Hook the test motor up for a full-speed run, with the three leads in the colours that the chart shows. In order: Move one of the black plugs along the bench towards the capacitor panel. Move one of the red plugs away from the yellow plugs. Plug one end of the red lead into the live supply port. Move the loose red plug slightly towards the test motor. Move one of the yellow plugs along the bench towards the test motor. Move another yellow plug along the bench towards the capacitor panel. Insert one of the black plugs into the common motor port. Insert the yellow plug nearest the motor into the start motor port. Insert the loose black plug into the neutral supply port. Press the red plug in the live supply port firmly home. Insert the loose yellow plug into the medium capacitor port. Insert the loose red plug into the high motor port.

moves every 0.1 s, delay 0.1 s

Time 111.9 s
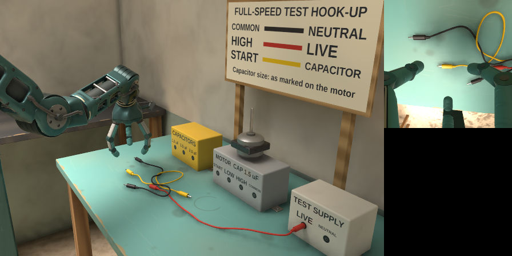C519 R452602506502600502520502402079t500446653i539522653m460523653e422552431

Rt500512500i489494500m511494500 B553500500
Rt500512500i489494500m511493500 B560500500
R501499498t500512500i489493500m511493500 B562500500
Rt500513500i495497500m511494500 B559500500
Rt500513499i494497499m506497499 B552500500
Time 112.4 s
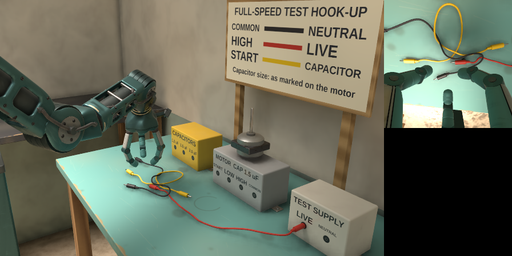C519 R467602483501600503520502402044t500463653i523513653m476514653e436552408

Rt500513499m504498499 B540500500
Rt500502499i495497498m505497498 B526500500
Rt500503499i491495497m508495497 B512500500
Rt500503500i499500500m501500500
Rt500502500i499500500m501500500
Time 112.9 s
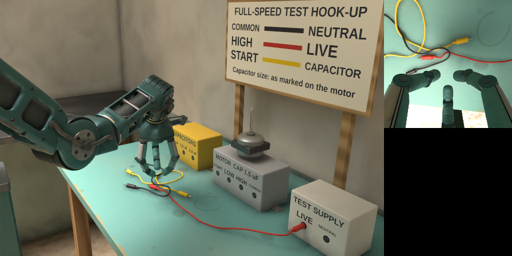C519 R477602467501600503520503402023t500476652i515509651m485508651e446552393

Rt500505499i497498499m503498499
Rt500502501i502501501m497501501
Rt500501500i499499500m501500500
Rt500500501i504502502m496502502
hold
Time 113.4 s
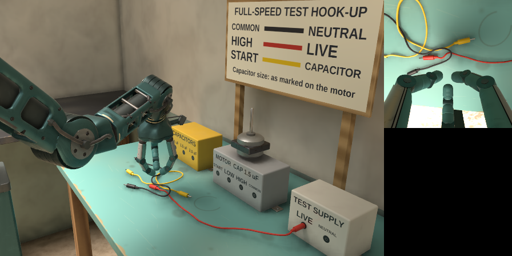C519 R477602468501600502520502402018t500481652i514508651m486508651e446552393

hold
hold
hold
R500491503503495504500
R498480506507489508500
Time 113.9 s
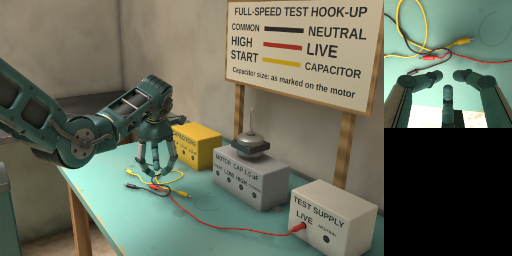C519 R477602468501600502520502402021t500481652i516509653m484509653e446552393

R498470509511484512500
R497466510513481515500
R496462510515480516500
R495460509517480515500
R494460508518481515500
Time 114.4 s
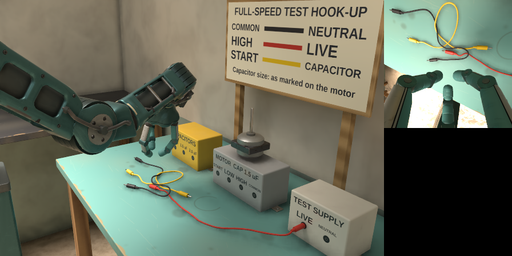C519 R474587473478596518543526414021t500481652i516510653m484509653e456545395

R492461507518482515500
R491460506519482514500
R491460505520483513500
R491462504520485512500
R492466502517488511500
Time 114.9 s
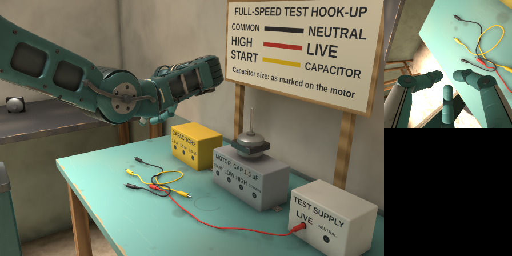C519 R470566477447577535556563446021t500481652i516510653m484509653e466532398

R493474502513492508500
R493483502508495505500
R495493501504498503500
R497497500501499501500
hold
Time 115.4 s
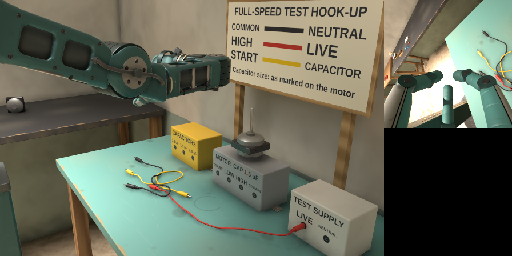C519 R466554478433562541552579468021t500481652i516510653m484509653e470523400

R500500500
hold
hold
hold
R500503500
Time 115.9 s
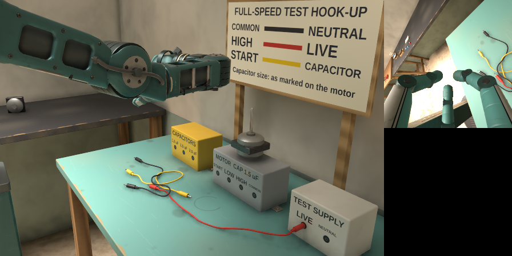C519 R466554478433562541552579468021t500481652i516510653m484509653e470523401

R500507500e500508500
R500512500e499516499
R500517500e499521499
R500520500e500521500
R500525500e500522500
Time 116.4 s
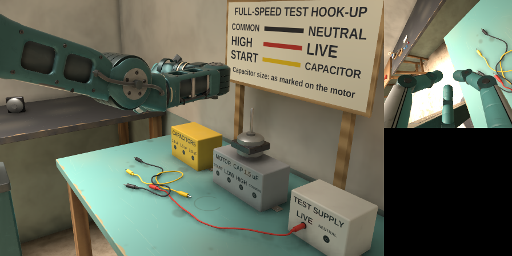C519 R466560478433562541552579468021t500481652i516510653m484509653e470528400

R500529500e501521501
R500528500e501521501
R500525500e500522500
R500523500e500523500
R500522500e500524500
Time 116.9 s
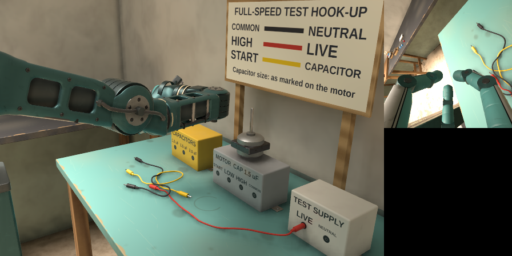C519 R466573478433562541552579468021t500481652i516510653m484509653e470539401

R500524500e500523500
R500524500e500523500
R500524500e500523500
R500523500e500524500
R500523500e500524500
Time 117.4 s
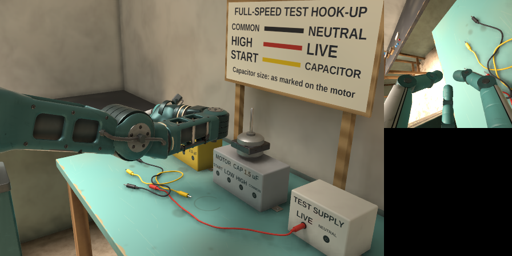C519 R466586478433562541552579468021t500481652i516510653m484509653e470552401

R500523500e500524500
R500522500e500525499
R500523500e500524500
R500524500e500524500
R500525500e500523500
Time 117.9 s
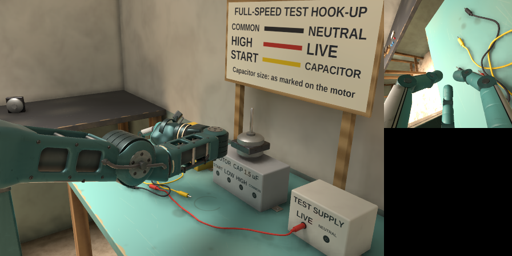C519 R466598478433562541552579468021t500481652i516510653m484509653e470564401

R500524500e500524500
R500524500e500525500
R500522500e499525499
R500520500e499526499
R500516500e499526499
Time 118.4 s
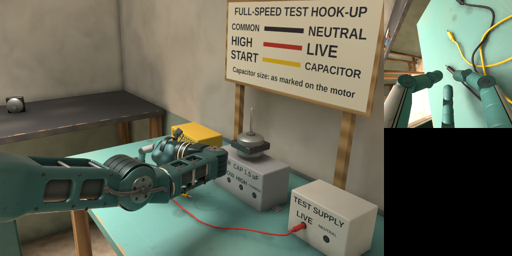C519 R466610478433562541553579468021t500481652i516510653m484509653e470577401

R499511499e499519500
R499506499e500509499
hold
hold
R500500500
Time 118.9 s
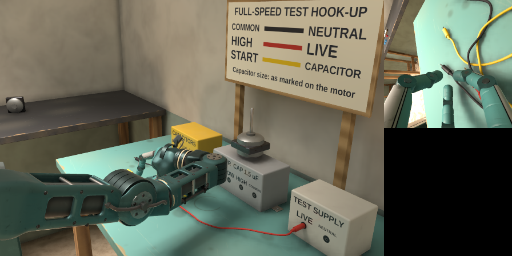C519 R466614478433562541552579468021t500481652i516510653m484509653e470584400

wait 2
R490503505
R475506513
R472509513
R485510507
R497510501
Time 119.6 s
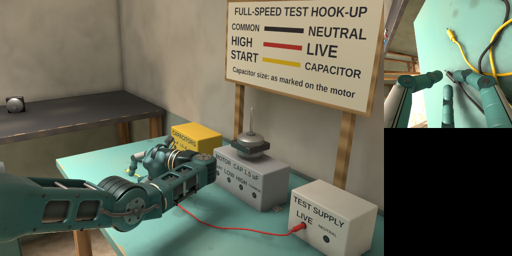C519 R458616482433562541553579468021t500481652i516510653m484509653e465589402

R501509500i499499500m501499500
R501507500t500505500i495497500m505497500
R500505500
Rt500505500i496497500m505497500
Rt500505500i501500500m500500499
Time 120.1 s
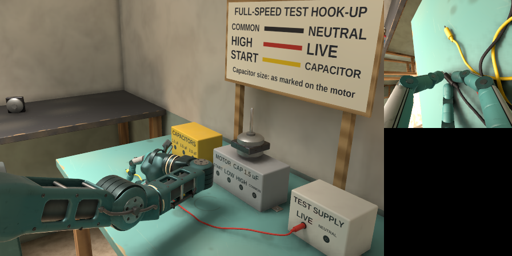C519 R458620482433561541552579468014t500484652i513507653m487507653e465588402

Rt500502499i495497498m505497498
Rt500507497i488493494m512493494
Rt500512493i482489489m519489489
Rt500513492i479488486m521488486
R499501500t500509494m521488486
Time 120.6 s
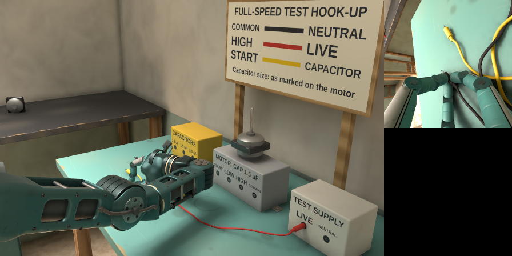C519 R458620482433561541552579468005t500493649i511506652m489506652e465588402

R499500500t500504498
R499497500
R500493500
R500488500
R500482499
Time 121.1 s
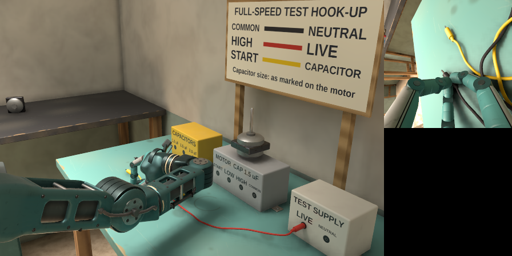C519 R457619482433562541553579468001t500499646i511506652m489506652e465589402

R500484499
hold
hold
hold
hold
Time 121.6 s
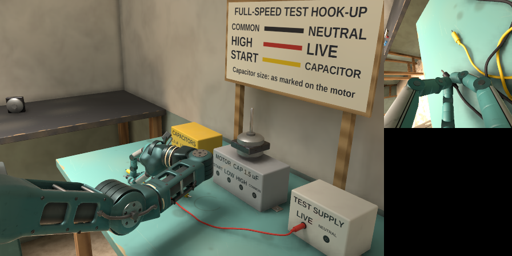C519 R458613482433562541552579468000t500499646i511506652m489506652e464590401

R500499500
R500494500e500494500
R500485500e500485500
R500477500e500479500
R499474500e500478500
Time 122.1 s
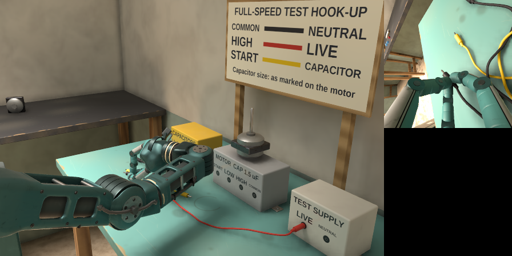C519 R458609482433562541552579468000t500499646i511506652m489506652e464588401

R499475500e500479500
R500479500e500479500
R500486500e500480500
Re500488500
hold
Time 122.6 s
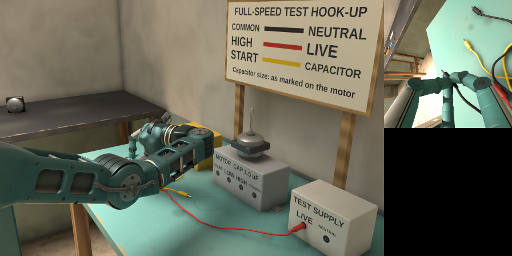C519 R458599482433562541552579468000t500499646i511506652m489506652e464576401

hold
hold
hold
R511490498501504500500
R523480496502509500500
R535473495504516499500
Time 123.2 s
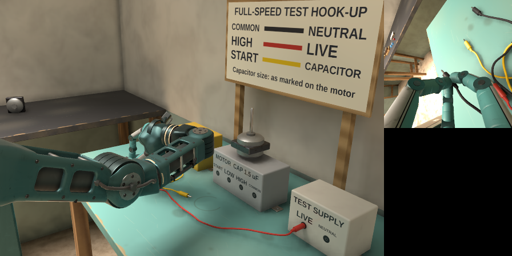C519 R459598482434561543552579467000t500499646i511506652m489506652e465576401

R541472495505521499500
R544478494507525500500
R543487494510526502500
R539496493512526504500
R536501492514526505500
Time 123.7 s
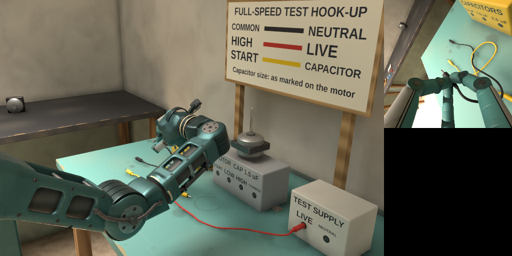C519 R480586481455555570538583459000t500499646i511506652m489506652e467587389

R533504491514527505500
R531506491514527504500
R528507489513527504500
R525508487512527503500
R522509485510528503500
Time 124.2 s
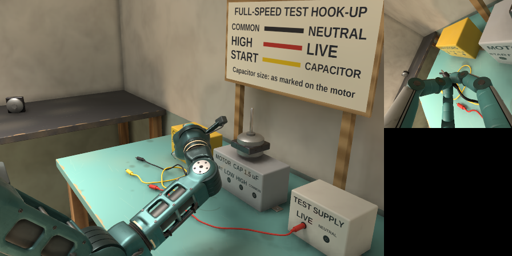C519 R498587477491533594512594468000t500499646i511506652m489506652e457603376

R520511484509529503500
R518512481506530503500
R516513478503530503500
R514512476500528504500
R512513477498526505500
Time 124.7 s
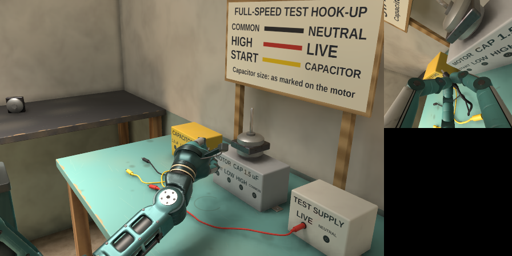C519 R510592468538521590494598479000t500499646i511506652m489506652e442614367

R509512480496522505500
R508511482495519505500
R509511483493518506500
R511513482491518508500
R515516483489517511500
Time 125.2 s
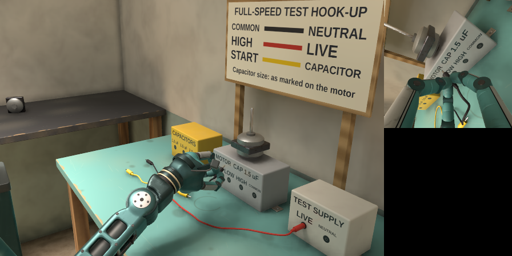C519 R516599456567532567477595478000t500499646i511506652m489506652e434617364

R520517484489516513500
R522518489490512514500
R523516492491508513500
R520512494493504511500
R516509496495502509500
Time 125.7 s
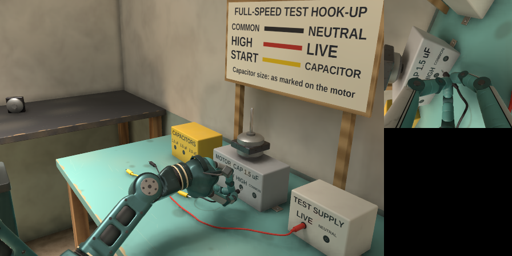C519 R526608449570557543451582470000t500499646i511506652m489506652e439614371

R509505498
hold
R500500500500500500500
hold
hold
R503499502500499500500
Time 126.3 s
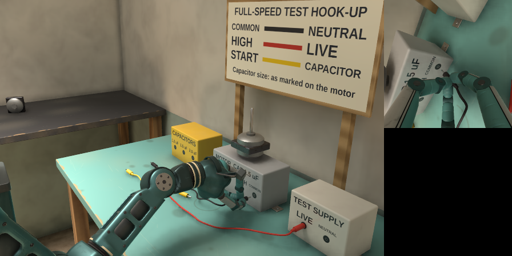C519 R530611448566565539444576467000t500499646i511506652m489506652e443612373

R506499505499499501500
R507499505
R506500504
R506500504
R506499504
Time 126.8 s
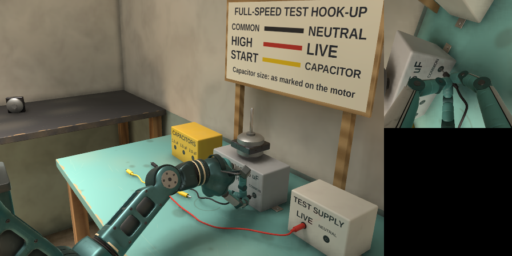C519 R533611450565566539444575466000t500499646i511506652m490506652e445610375

R505499503
R505499503
hold
hold
R502500501
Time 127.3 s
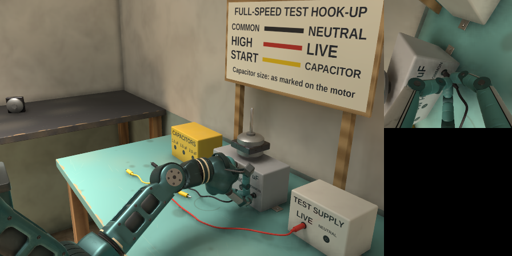C519 R535611451565566539444575466000t500500646i511506652m490506652e447609376

hold
Rt500504497i476486483m525486482
R504500503t500513491i466481471m534480470
R505499504t500514490i465480469m536480468
R506499504t500513490
R507498504i465480469
R507499504
R507499504501499499500
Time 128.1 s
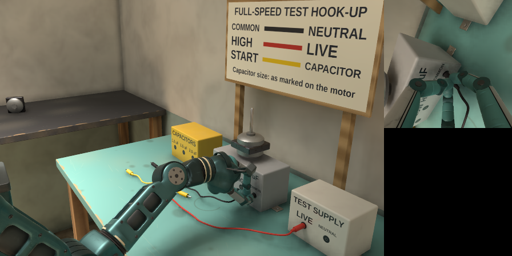C519 R536611452564566538443575466000t500502645i510506651m490506652e448608377

R507498504
R508498505
hold
hold
hold
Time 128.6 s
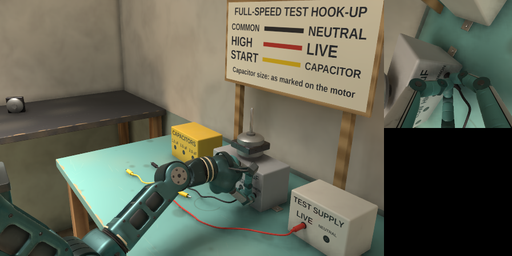C519 R537611453564566539444575465000t500502644i510506651m490506652e449607378

R503499502t500509493i468482473m532481472
R500498500t500497500i482490487m518490486
Rt500482506i501501498m499501498
R500499500t500478508i508505501m492505501
R497501498502500496500t500480508i510506502m490506502
R493505495504499494500i510506502m491505502
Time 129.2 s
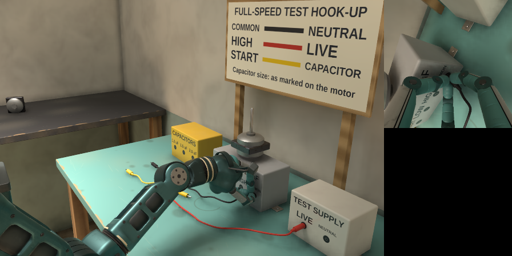C519 R537610453565565540444576466008t500489649i511507650m489506650e448607377

R492505494505498493500t500493502i504502501m496502501
R492505494505498493500
R492505494505499492500t500499500i498499500m501500500
R492506495504499493500
R494504497502499495500t500501500
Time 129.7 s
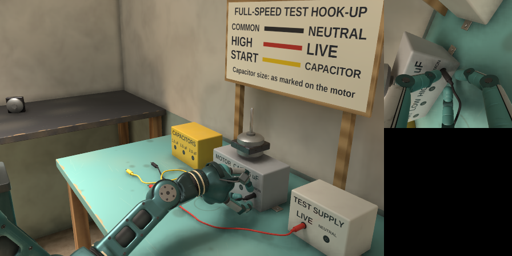C519 R533612450571554546454584471028t500478652i519511653m481511653e442613371

R497501499501499498500
R500500500
hold
hold
hold
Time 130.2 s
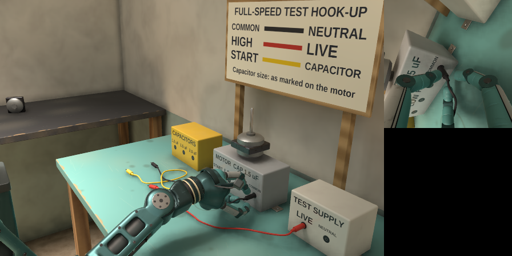C519 R532613449572550548458587473026t500479652i518510652m482511653e440614369

hold
R499499500
R498498499
R497496498
R496492498
R494485496
R490478493
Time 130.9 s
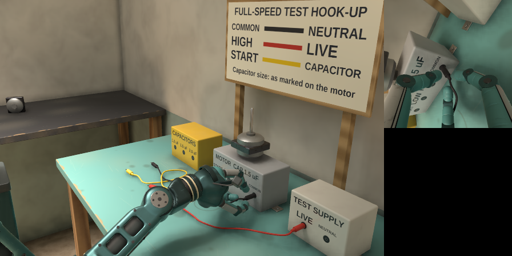C519 R531611449572550548458587473026t500479652i518510652m482511653e440614368

R481471488
R475468485
R482478489
R493492495
hold
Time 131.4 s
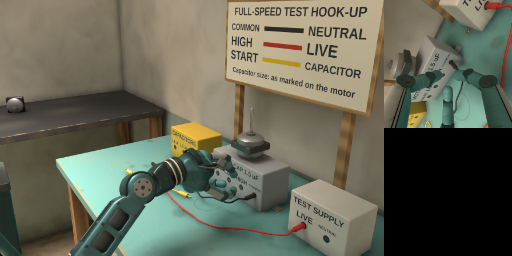C519 R522598443572550548458587473026t500479652i518510652m482511653e436616366

hold
hold
hold
B498500500
B491500500
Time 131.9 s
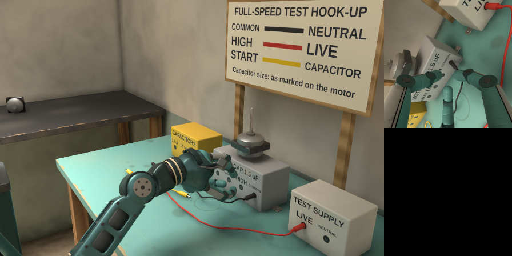C519 R522599443572550548458587473026t500479652i518510652m482511653e436616366

B480500500
B469500500
B460500500
B452500499
B444500499
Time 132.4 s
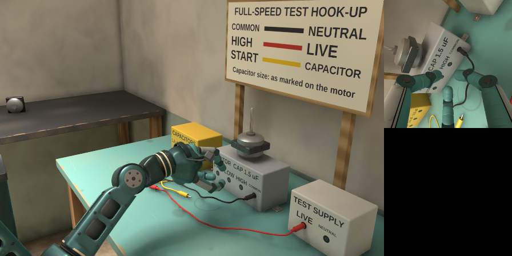C519 R515599455572550548458587473026t500479652i518510652m482511653e430616375

B437500499
B433500500
B430500500
B428500500
B428500499
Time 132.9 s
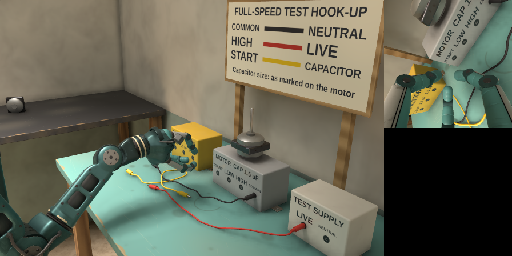C519 R497599483572550548458587473026t500479652i518510652m482511653e412616402

B431500499
B434500499
B439500500
B445500500
B453500500
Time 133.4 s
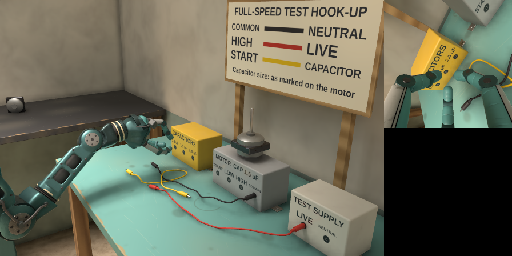C519 R478599512573550547458587473026t500479652i518510652m482511653e393616432

B462500500
B472500500
B482500500
hold
hold
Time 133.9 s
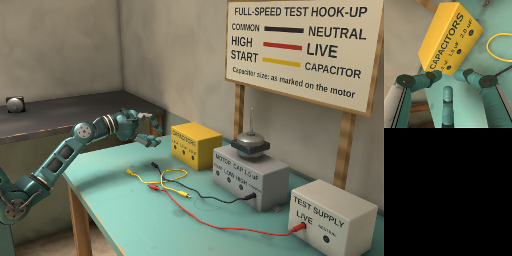C519 R469599525573550547458587473026t500479652i518510652m482511653e383616447

hold
hold
hold
hold
R496498499495503495500t500502499i497498499m503498499
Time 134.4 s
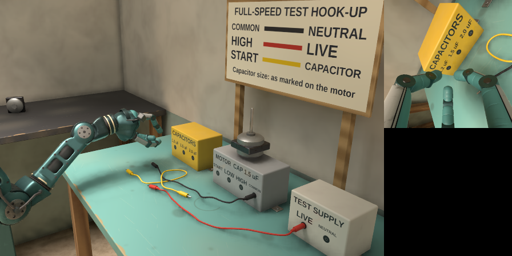C519 R470599525573550548458587473026t500479652i518510652m482511653e383616447

R492495498491507490500t500508497i490494495m510494495
R492488496487509482500t500503499i496498498m504498498
R496482493485509476500t500508497i490494495m510494495
R503477492482506472500t500497502i505503503m495503503
R510476492481502470500t500496502m495503503
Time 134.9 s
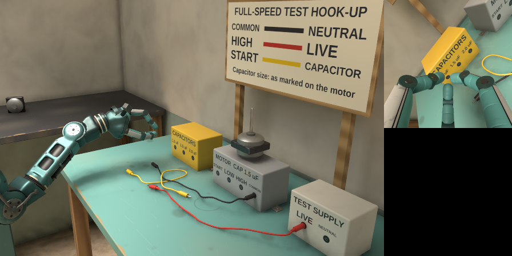C519 R468592522589534529479589459008t500486650i510506649m490506649e380617448

R516479493479499471500
R518484494478497474500
R517488495479495477500
R515492495480494480500
R514494494479493480500
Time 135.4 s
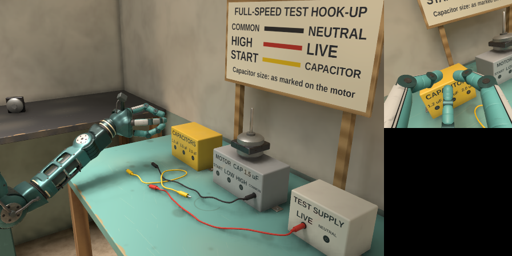C519 R476583519596499527521568430022t500481652i516509652m484509652e382617445

R514496492476493479500
R512497491475492478500
R509499490475492478500
R505500490475491478500
R501501490474492478500
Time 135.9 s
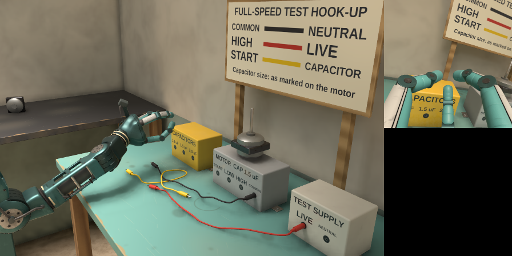C519 R482581515587478545549520415022t500481652i516510652m484509652e387617440

R498502490474492479500
R497504490474493479500
R496507491474493479500
R495508491473493479500
R496510492473494479500
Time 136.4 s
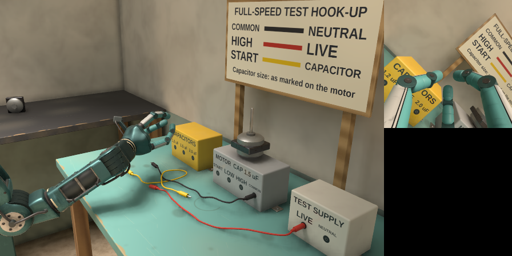C519 R480583510569473567556461427022t500481652i516510652m484510652e393616436

R496512492473495479500
R497513493473495480500
R499513492472496481500
R502514493471497481500
R504515492471498481500
